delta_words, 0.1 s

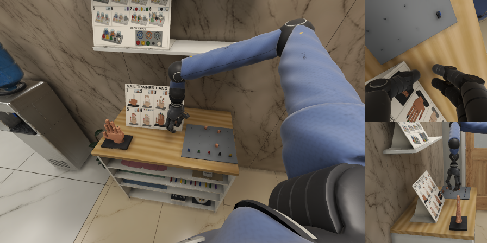R -47 626 609, -8 99 7, -65 0 -76, 22, tips 0 -23 176, 15 21 178, -15 22 178. Head -26 43. Camera 745, 0 69 72, 100 0 0

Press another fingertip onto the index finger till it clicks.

R right 52 down 14 away 14 cw 10 tipleft 1i500500500m500500500 E501500
